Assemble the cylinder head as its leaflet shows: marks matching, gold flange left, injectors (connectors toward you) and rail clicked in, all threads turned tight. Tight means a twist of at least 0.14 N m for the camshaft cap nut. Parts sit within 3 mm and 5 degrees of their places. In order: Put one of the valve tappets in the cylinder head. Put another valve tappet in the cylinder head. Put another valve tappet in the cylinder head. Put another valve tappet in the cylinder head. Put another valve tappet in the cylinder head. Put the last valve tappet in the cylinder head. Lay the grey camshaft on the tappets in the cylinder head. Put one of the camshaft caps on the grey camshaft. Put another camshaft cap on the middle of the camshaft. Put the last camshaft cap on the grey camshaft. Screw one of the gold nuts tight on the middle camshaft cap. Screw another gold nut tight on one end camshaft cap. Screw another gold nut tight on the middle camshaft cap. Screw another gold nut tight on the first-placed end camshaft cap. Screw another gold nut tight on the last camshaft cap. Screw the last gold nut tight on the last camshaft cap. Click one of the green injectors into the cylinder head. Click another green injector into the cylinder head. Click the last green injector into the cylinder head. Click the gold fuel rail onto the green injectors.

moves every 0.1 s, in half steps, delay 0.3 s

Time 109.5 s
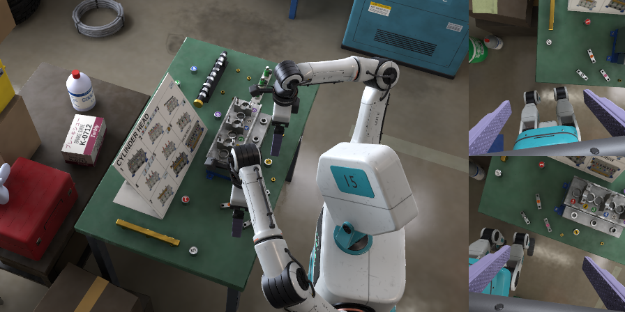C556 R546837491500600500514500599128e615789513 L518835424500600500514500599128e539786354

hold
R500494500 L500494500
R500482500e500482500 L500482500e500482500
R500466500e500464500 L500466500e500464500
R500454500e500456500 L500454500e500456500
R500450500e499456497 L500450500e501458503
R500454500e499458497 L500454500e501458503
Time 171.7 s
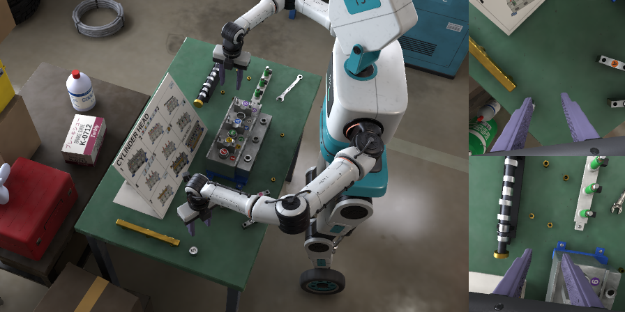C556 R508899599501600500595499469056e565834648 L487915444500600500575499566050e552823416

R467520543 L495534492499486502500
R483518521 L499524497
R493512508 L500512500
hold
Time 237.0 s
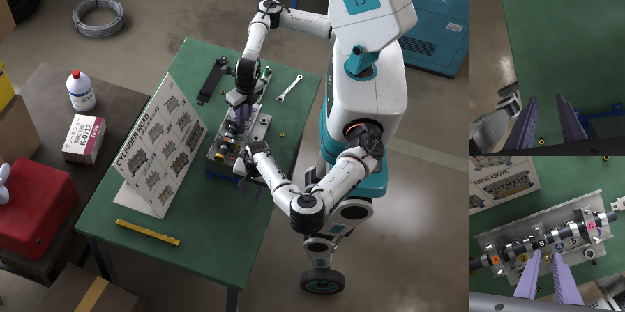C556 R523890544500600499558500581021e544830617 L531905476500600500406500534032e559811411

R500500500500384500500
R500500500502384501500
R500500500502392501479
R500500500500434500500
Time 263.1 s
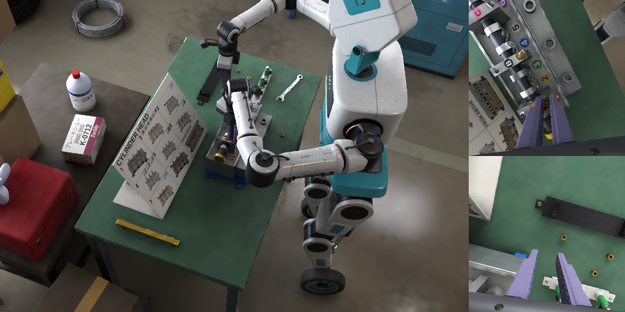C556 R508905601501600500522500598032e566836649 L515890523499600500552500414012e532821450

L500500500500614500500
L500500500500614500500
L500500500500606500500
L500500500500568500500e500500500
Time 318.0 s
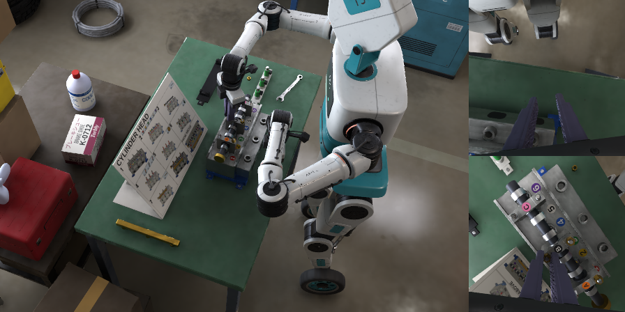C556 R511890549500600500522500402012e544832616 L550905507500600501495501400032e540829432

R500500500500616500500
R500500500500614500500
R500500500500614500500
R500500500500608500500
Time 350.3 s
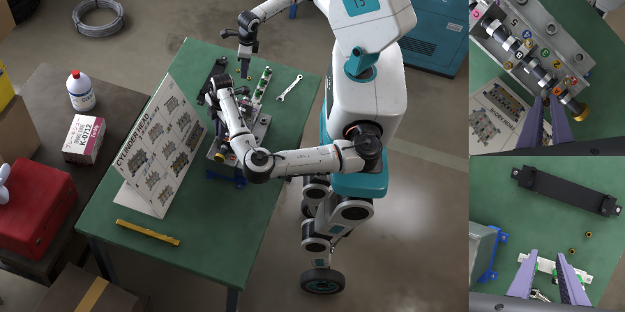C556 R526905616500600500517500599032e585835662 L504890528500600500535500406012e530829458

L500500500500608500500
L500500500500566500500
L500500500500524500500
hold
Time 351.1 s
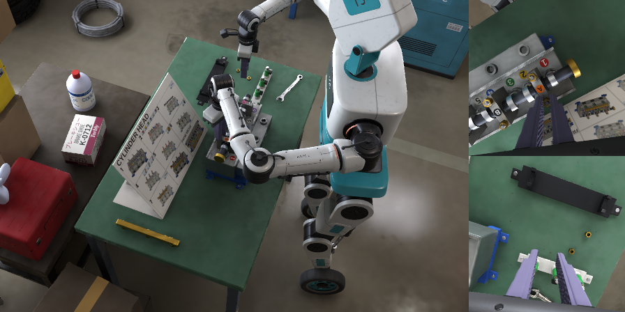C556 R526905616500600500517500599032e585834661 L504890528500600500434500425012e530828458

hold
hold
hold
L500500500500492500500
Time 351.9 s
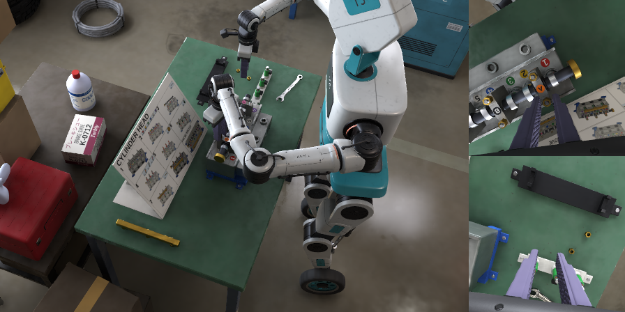C556 R526905616500600500517500599032e585834661 L504890528500600500447500415021e530828458

L500500500500384500500
L500500500500384500500
L500500500500384500500e500502500
L500500500500384500500
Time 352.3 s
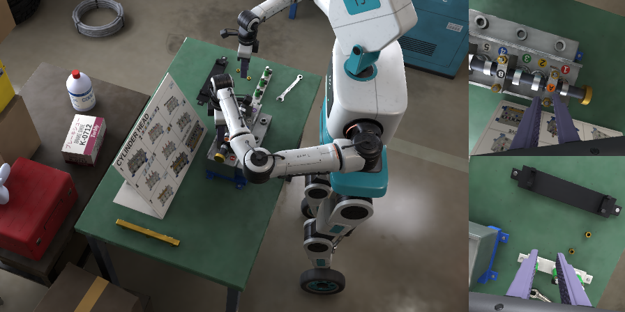C556 R526905616501600500517500599032e585834661 L504890528500600500529500404021e530829458

L500500500500384500500
L500500500500384500500e499500502
L500500500500386500500
L500500500500386500500
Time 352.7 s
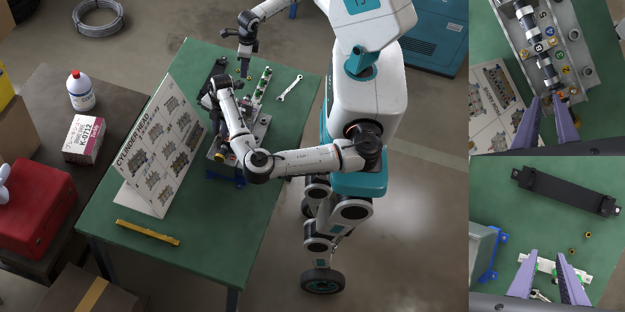C556 R526905616500600500517500599032e585834661 L504890528500600500596500472021e531830458

L500500500500384500500e499498502
L500500500500384500500
L500500500500384500500
L502500501501384498500
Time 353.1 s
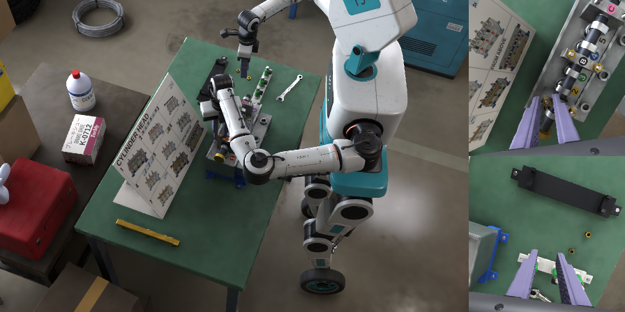C556 R526905616500600500517500599032e585834661 L503890528500600500583500555021e531829458

L500500500501386498500e500502500
L500500500500386500500
L500500500500384500500
L500500500500384500500
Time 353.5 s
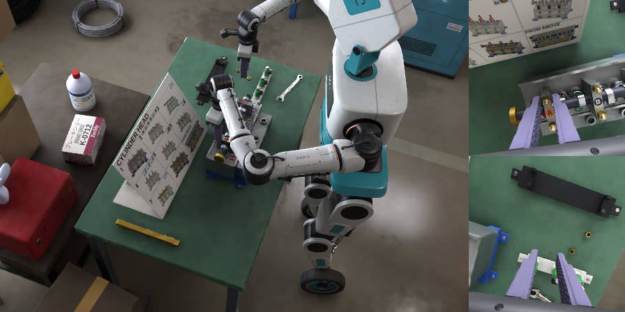C556 R526905616500600500517500599032e585834661 L504890528501600500522500597021e531830458

L498500499500384500500e500502500
L500500500500384500500
L500500500500384500500
L502500501500394500479e500500500
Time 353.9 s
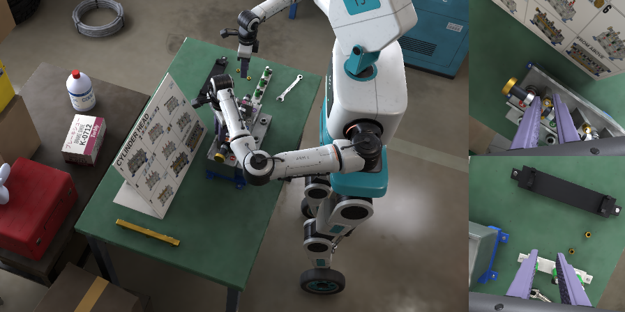C556 R526905616500600500517500599032e585834661 L504890528500600500440500580021e531831458

L500500500500434500500
L500500500500476500500
hold
hold
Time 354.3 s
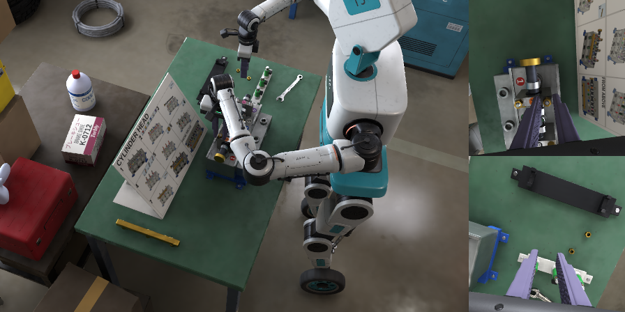C556 R526905616500600500517500599032e585834661 L504890528500600500402500520021e531831458

L500500500
L500500500500508500500
L500500500500548500500
L500500500500592500500
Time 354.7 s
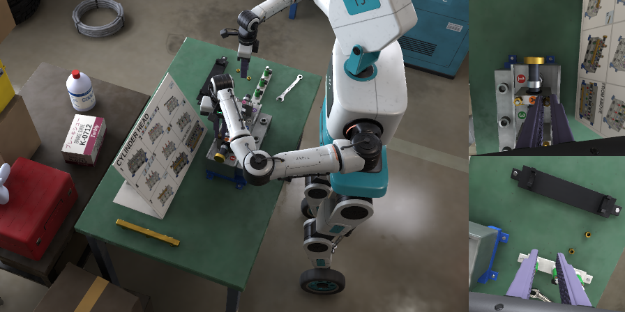C556 R526905616500600500517500599032e585834661 L504890528500600500402500518012e531832458

L500500500500612500500
L500500500500614500500e500494500
L500500500500616500500
L500500500500616500500
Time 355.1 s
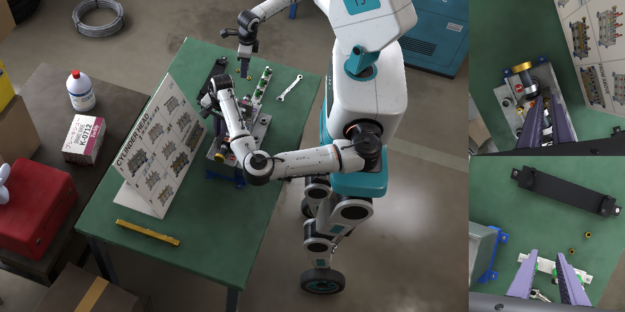C556 R526905616500600500517500599032e585834661 L504890528500600500428500569012e531832458

L500500500500616500500
L500500500500616500500e498492499
L500500500500614500500
L500500500500614500500
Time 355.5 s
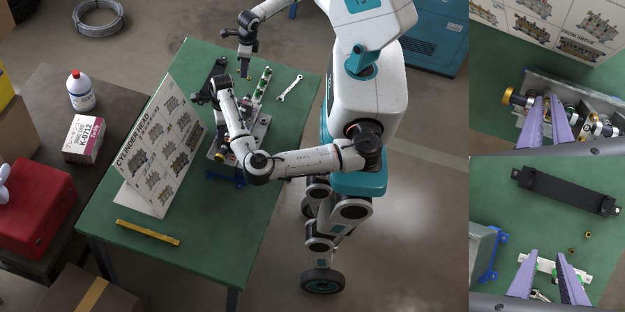C556 R526905616500600500517500599032e585833661 L504890528500600500506500600012e531831458

L500500500500616500500e501494503
L500500500500616500500
L500500500500616500500
L500500500500616500500
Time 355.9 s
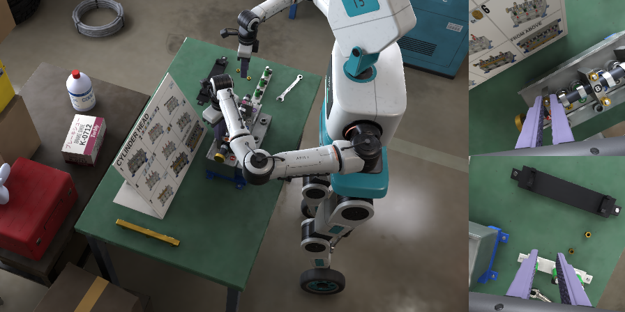C556 R526905616500600500517500599032e585834661 L504891528500600500586500550012e531830458

L500500500500616500500e500496500
Re500506500 L500500500500616500500
L500500500500614500500e500496500
L500500500500614500500
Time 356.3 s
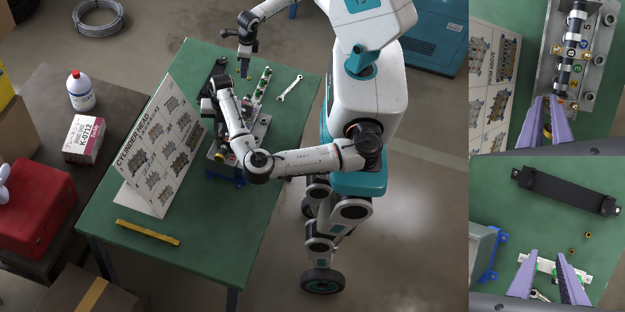C556 R526905616500600500517500599032e585833661 L504891528500600500597500477012e531829458

L500500500500616500500
L500500500500616500500
L500500500500616500500e500490494
L500500500500616500500
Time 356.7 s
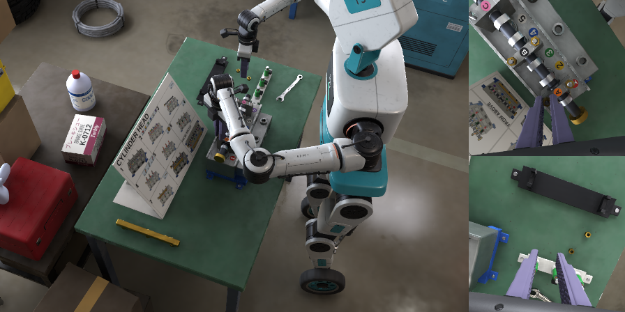C556 R526905616500600500517500599032e585833661 L504891528500600500535500406012e530829458

L500500500500616500500
L500500500500608500500
L500500500500566500500
L500500500500524500500
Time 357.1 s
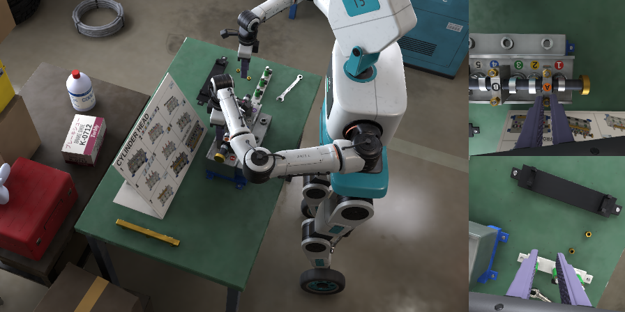C556 R526905616500600500517500599032e585835662 L504891528500600500451500413012e530828458

hold
hold
L500500500500498500510
L500500500500498500509
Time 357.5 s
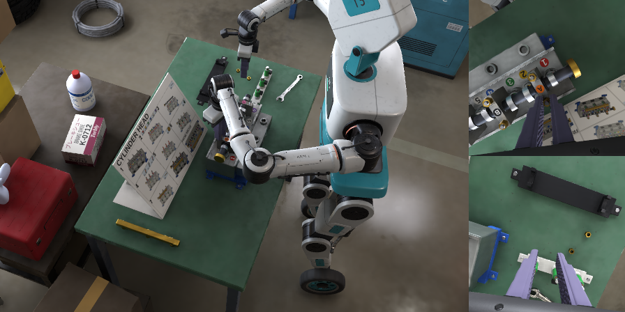C556 R526905616500600500517500599032e585835661 L504891528500600500434500425012e530828458

hold
hold
L500500500500492500500
L500500500500452500500
L500500500500408500500
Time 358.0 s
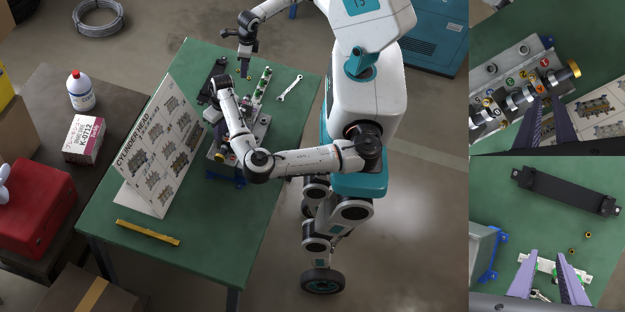C556 R526905616500600500517500599032e585835661 L504891528500600500435500424022e530828458

L500500500500388500500
L500500500500386500500e500498500
L500500500500386500500
L498500499500384500500
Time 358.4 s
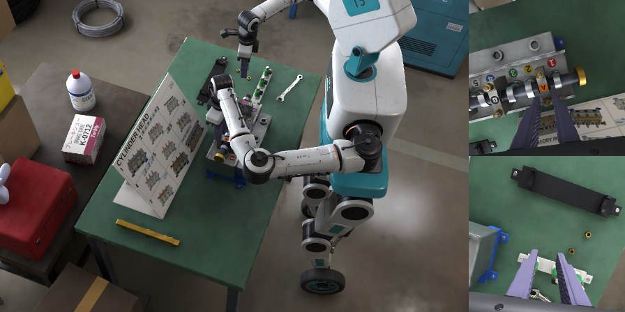C556 R526905616500600500517500599032e585835661 L504891528500600500487500401021e530830458

L501500498500384500500
L500500500500384500500e499500502
L500500500500384500500
L500500500500384500500
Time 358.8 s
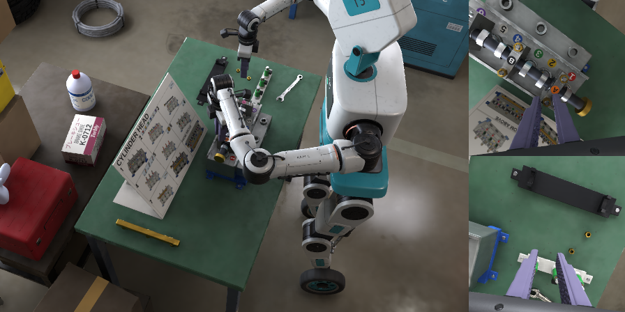C556 R526905616500600500517500599032e585835661 L504891528500600500567500426021e531830458

L500500500500386500500e499498502
L500500500498386499500
L500500500500384500500
L502500501500384500500
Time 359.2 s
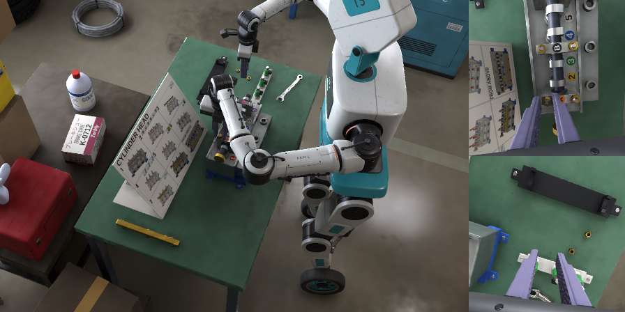C556 R526905616500600500517500599032e585835661 L504891528500600500600500493021e531830458

L500500500501384498500e499500502
L500500500500384500500
L500500500500384500500
L500502500500386500500
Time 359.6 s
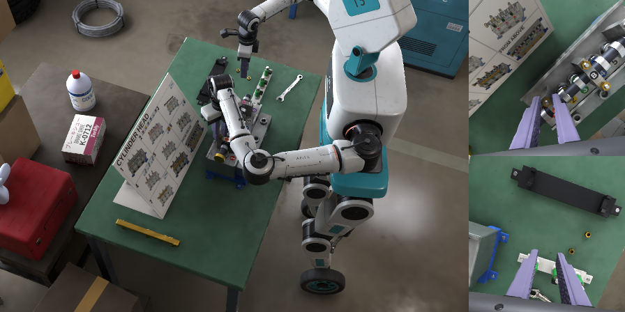C556 R526905616500600500517500599032e585835661 L504891528500600500561500579021e530831458

L500500500500386500500e501500498
L500500500500384500500
L500500500500384500500
L500500500500384500500
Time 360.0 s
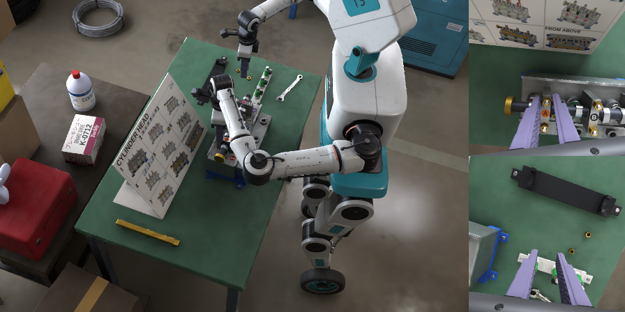C556 R526905616500600500517500599032e585835661 L504891528500600500490500600021e530831458

L500500500502384501500e500502500
L500500500502392501479
L500500500500434500500
L500500500500478500500
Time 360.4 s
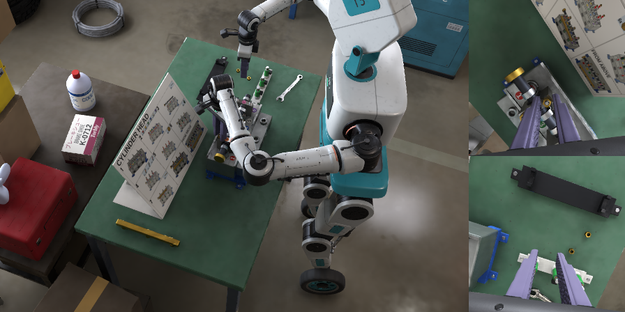C556 R526905616500600500517500599032e585834661 L504891528500600500417500556021e531832458

L500500500500496500500
L500500500500508500500
L500500500500548500500
L500500500500588500500e499490497
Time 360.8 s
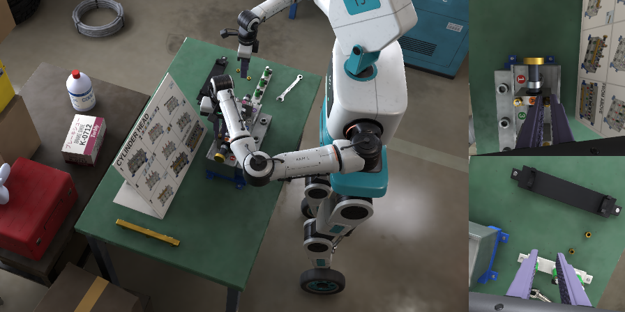C556 R526905616501600500517500599032e585834661 L504891528500600500402500518012e531833458

L500500500500608500500
L500500500500610500500
L502500501500610500500
L502500501500612500500
